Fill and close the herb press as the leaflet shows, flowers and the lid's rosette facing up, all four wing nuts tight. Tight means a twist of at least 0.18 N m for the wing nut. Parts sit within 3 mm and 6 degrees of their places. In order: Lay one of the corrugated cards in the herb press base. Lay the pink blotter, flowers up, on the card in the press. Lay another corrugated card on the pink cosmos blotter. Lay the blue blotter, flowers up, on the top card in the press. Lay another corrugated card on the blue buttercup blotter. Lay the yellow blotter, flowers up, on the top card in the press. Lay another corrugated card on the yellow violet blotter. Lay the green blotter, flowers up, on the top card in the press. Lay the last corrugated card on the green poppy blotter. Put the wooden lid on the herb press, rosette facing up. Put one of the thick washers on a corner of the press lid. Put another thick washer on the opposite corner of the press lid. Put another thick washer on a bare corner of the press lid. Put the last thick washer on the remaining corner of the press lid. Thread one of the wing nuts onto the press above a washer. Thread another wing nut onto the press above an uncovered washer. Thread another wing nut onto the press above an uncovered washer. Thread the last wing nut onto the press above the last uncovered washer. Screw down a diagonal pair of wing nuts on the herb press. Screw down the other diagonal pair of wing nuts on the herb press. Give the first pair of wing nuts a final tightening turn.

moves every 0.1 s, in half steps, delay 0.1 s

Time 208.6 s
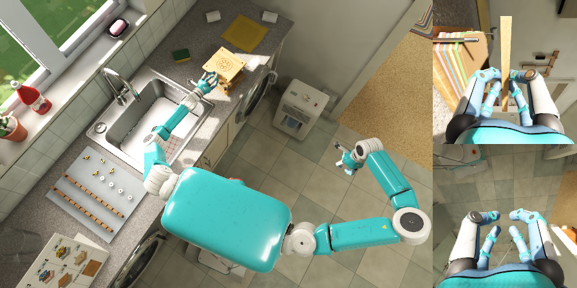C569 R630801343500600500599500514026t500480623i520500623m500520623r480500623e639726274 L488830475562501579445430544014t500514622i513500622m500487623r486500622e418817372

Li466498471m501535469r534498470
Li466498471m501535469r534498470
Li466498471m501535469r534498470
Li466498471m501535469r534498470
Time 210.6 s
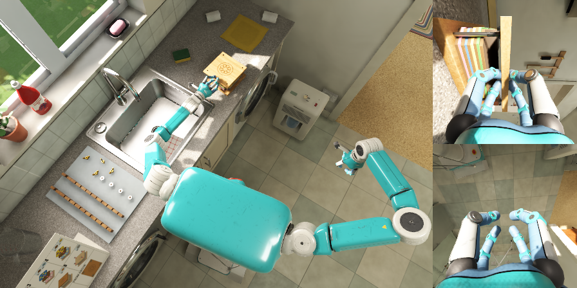C569 R630801343500600500599500514026t500480623i520500623m500520623r480500623e639726274 L489837474562505579446430547014t500514622i513500622m500487623r486500622e418817372

L500506498i466498471m501535469r534498470
L498506498i466498471m501535469r534498470
L498506498i466498471m501535469r534498469
L500504498i466498471m501535469r534498469e500496504
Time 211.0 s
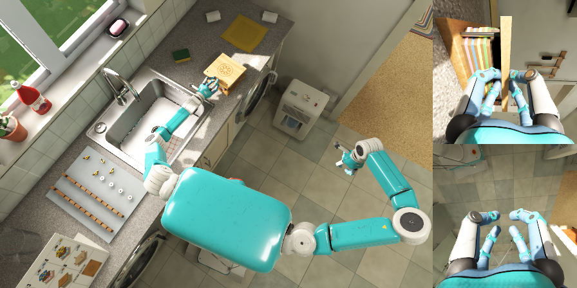C569 R630801343500600500599500514026t500480623i520500623m500520623r480500623e639726274 L489840474562505579446430547014t500514622i513500622m500487623r486500622e419817372

Li466498471m501535469r534498469
L498498498i466498471m501535469r534498469
Li466498471m501535469r534498469
Li466498471m501535469r534498469
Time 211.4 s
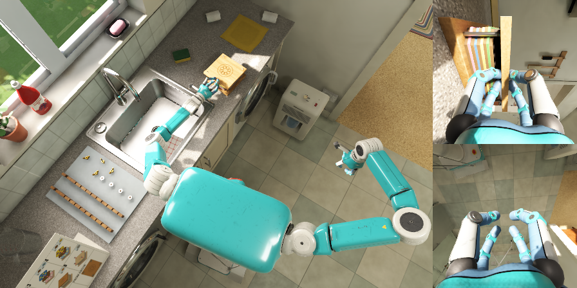C569 R630801343500600500599501514026t500480623i520500623m500520623r480500623e639727274 L489840474562505579446430547014t500514622i513500622m500487623r486500622e419817373

Li466498471m501535469r534498469
L500496498500500500500t500488494i479498487m501522486r522498486
L500494498t500499499i498500499m500502499r502500499
L498492498t500501500i501500500m500499500r499500500
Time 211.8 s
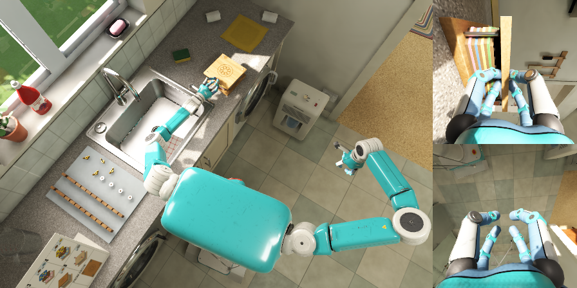C569 R630801343500600500599500514026t500480623i520500623m500520623r480500623e639727274 L489840474562506579446430547015t500514622i513500623m500487623r486500622e419817373

Lt500502500i503500500m500497500r497500500
L496496496t500503500i503500500m500497500r497500500
L495498492t500505500i505500500m500495500r496500500
L495500492t500506500i506500500m500494500r495500500
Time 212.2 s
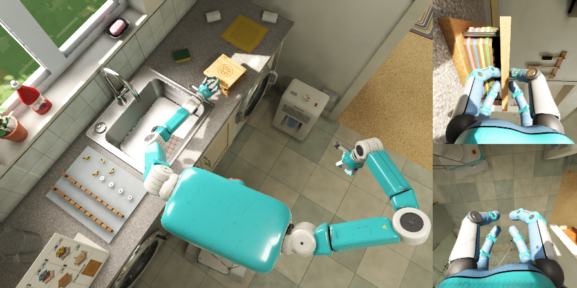C569 R630801343500600500599501514026t500480623i520500623m500520623r480500623e639727274 L488840473562505579446430547022t500518623i517500623m500483623r482500623e418817373

L496504494t500503500i506500500m500494500r497500500
L496504494
L497504492i503500500m500497500
L491500487
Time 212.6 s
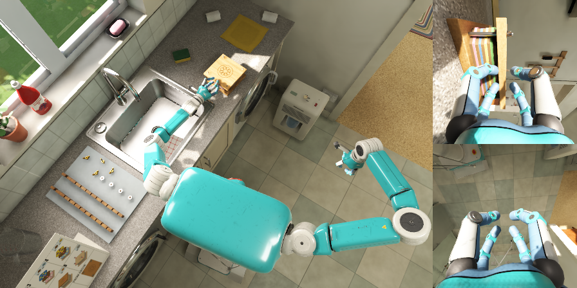C569 R630801343500600500599501514026t500480623i520500623m500520623r480500623e639727274 L487841472562505579446430547032t500522623i524500623m500476623r479500623e417818372

L483498479i500500499m500500499
L476494468i498500500m500502500
L470488460m500502500
L474488466i498500500m500502500
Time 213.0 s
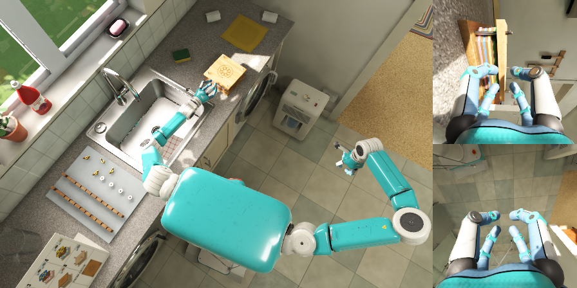C569 R630801343500600500599501514026t500480623i520500623m500520623r480500623e639727274 L484841467562505579446430547032t500522623i524500623m500476623r479500623e413820367

L485492483
L496496494i499500500m500501500
hold
hold
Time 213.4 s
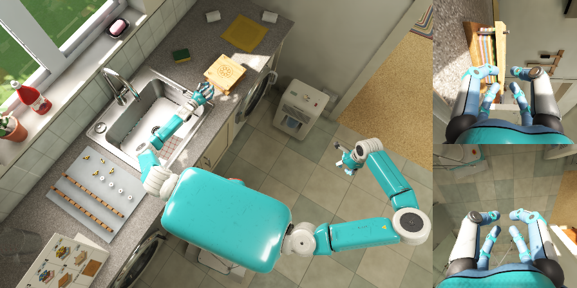C569 R630801343500600500599501514026t500480623i520500623m500520623r480500623e639727274 L481840464562505579446430547031t500522623i522500623m500478623r479500623e409821363

hold
L494480502494500506500t500501500r499500500
L490462503483500513500
L482446505473500522500
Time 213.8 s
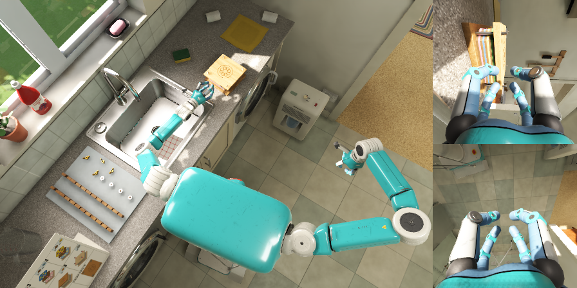C569 R630801343500600500599500514026t500480623i520500623m500520623r480500623e639727274 L480837464561510578448430549031t500522623i522500623m500478623r479500623e408821363

L476434506464500528500e472454528
L474430506458500531500e473432546
L474436506456500535500e480414559
L474442506454500535500e494406562
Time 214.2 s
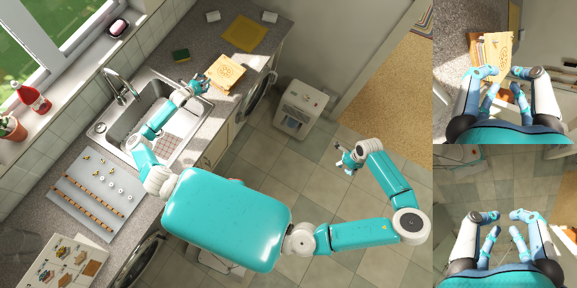C569 R629801343500600500599500514026t500480623i520500623m500520623r480500623e639727274 L475825466556543571462437568031t500523623i522500623m500478623r478500623e402811369

L474444504454500535500
L474446502454500535500
L476448500454500535500
L478452497456498535500
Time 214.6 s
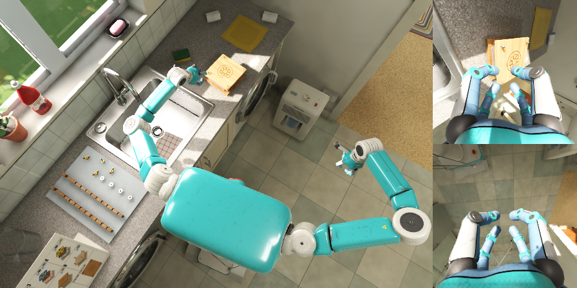C569 R630801343500600500599500514026t500480623i520500623m500520623r480500623e639726274 L469815467540577550477456587031t500523623i522500623m500478623r478500623e404791382

L482454493454494535500
L489458477452480531500
L499460458452458525500
L512470435457430515500
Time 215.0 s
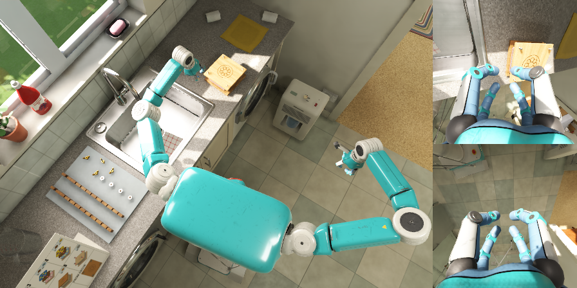C569 R630801343500600500599500514026t500480623i520500623m500520623r480500623e639726274 L466806463515596522474483595031t500523623i522500623m500478623r478500623e417775393

L525480419465408510500
L530490414476400504500
L531494418486404501500
L524498435492424501500
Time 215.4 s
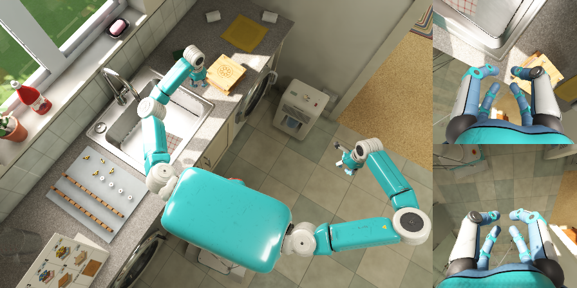C569 R630801343500600500599501514026t500480623i520500623m500520623r480500623e639726274 L471802446501600504421499561031t500523623i522500623m500478623r478500623e423773395

L517498455494446500500e490500497
L508498474496470500500
L501498492498490500500
L500498498
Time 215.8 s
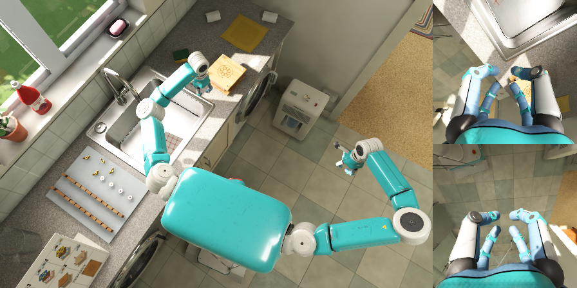C569 R630801343500600500599500514026t500480623i520500623m500520623r480500623e639726274 L474802438500600501405499531031t500523623i522500623m500478623r478500623e422775394

hold
B500500501
B499500508
B496500522
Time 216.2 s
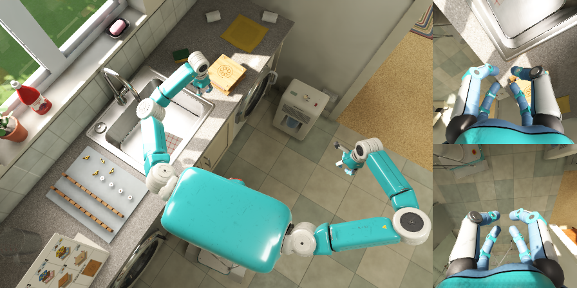C569 R630801344500600500599501514026t500480623i520500623m500520623r480500623e639726274 L474802438500600500405500531031t500523623i522500623m500478623r478500623e422775394

L494498498 B493500539
R496496498 B491501552
R496496500 B490503562
L500498500 B489504570
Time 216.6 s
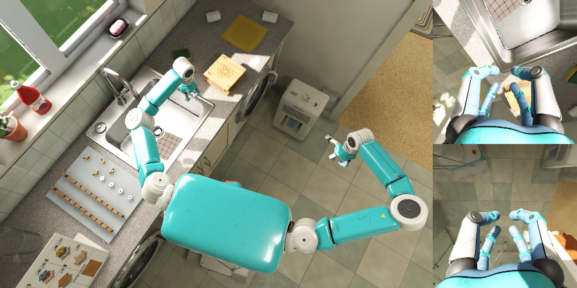C569 R622801354500600500597500525026t500480623i520500623m500520623r480500623e640726285 L456802430500600500402500520031t500523623i522500623m500478623r478500623e412775383

R500498502 B489505576
B489507577
R500498500 L498498499 B490510571
L500498500 B491512565
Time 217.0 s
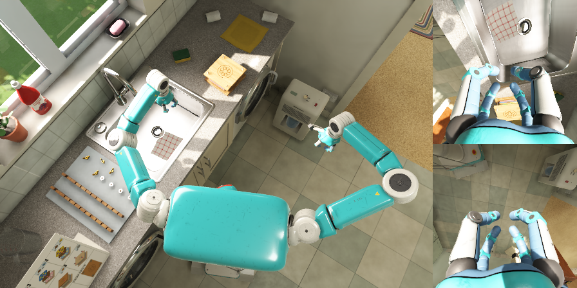C569 R607801370500600500591500542026t500480623i520500623m500520623r480500623e638726305 L431802414500600500400500502031t500523623i522500623m500478623r478500623e396775360

B495514555
R500498500 L502498501 B498515541
hold
R503498499 L504498502
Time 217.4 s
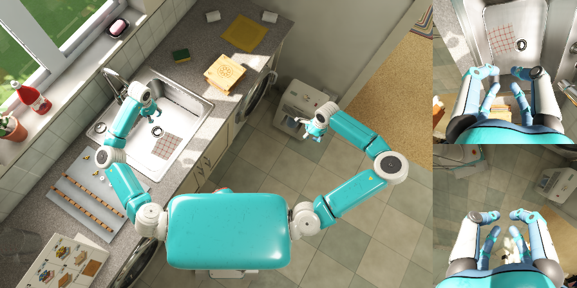C569 R596801379500600500585500552026t500480623i520500623m500520623r480500623e634726320 L416803403500600500400500490031t500523623i522500623m500478623r478500623e386775342

L504494497
R502496492
hold
hold
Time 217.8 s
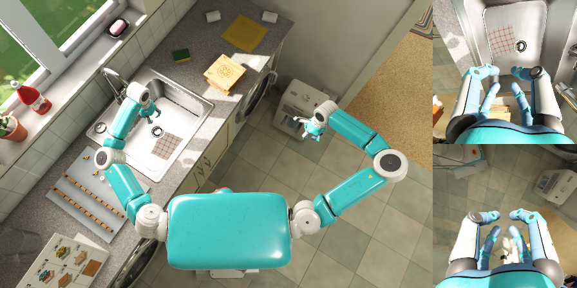C569 R596801380500600500585500553026t500480623i520500623m500520623r480500623e633726321 L415802402500600500401500489031t500523623i522500623m500478623r478500623e386775341

L502498501
hold
hold
hold
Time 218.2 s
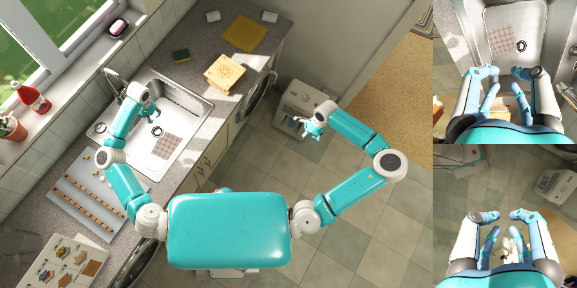C569 R596801380500600500585500553026t500480623i520500623m500520623r480500623e634726321 L416802402500600500401500489031t500523623i522500623m500478623r478500623e386775341

L487504486e481496485 B500500500
L470512471e460492468
L447520450e436480441
L433530435e424472421
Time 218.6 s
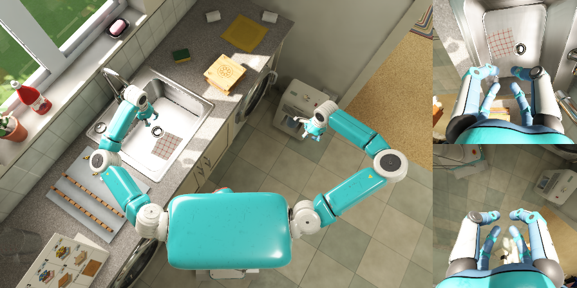C569 R596801380500600500585501553026t500480623i520500623m500520623r480500623e634727321 L411805398500600500401500489031t500523623i522500623m500478623r478500623e382774337

L423538428e427482412
L419538423
L418538420
L418538420
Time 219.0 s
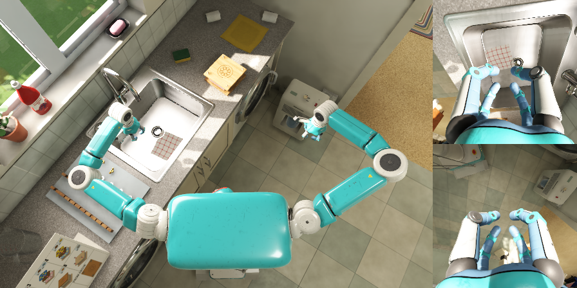C569 R596801380500600499585501553026t500480623i520500623m500520623r480500623e634726321 L394813383500600500401500489031t500523623i522500623m500478623r478500623e367770319

L417538422
L416538424
L419538423499502502500
L420538424
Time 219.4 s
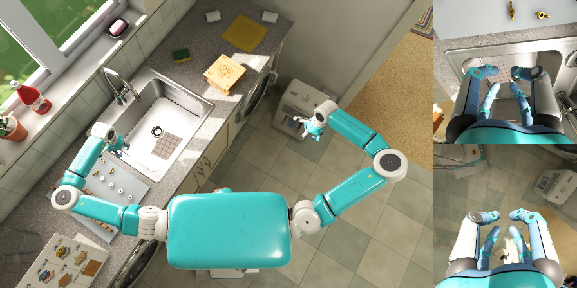C569 R596801380500600500585501553026t500480623i520500623m500520623r480500623e634726321 L376822366500600500401500489031t500523623i522500623m500478623r478500623e358764298

L417538422
L416538424
L421536427
L427534432
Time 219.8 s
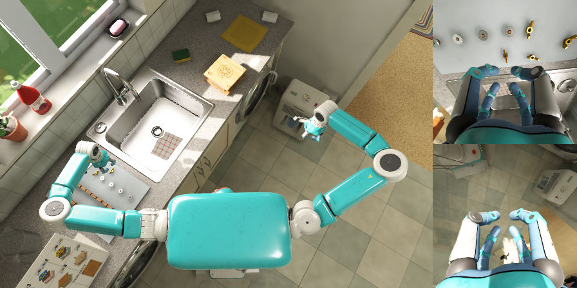C569 R596801380500600500585500553026t500480623i520500623m500520623r480500623e634726321 L358831349500600500401500489031t500523623i522500623m500478623r478500623e357750283

L444526448
L461516463
L481508481
L494500494
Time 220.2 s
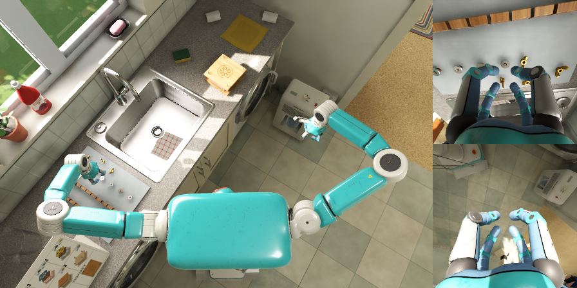C569 R596801380500600500585500553026t500480623i520500623m500520623r480500623e634726321 L347836339500600500401500489031t500523623i522500623m500478623r478500623e359742280

hold
hold
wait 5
L500500500
hold
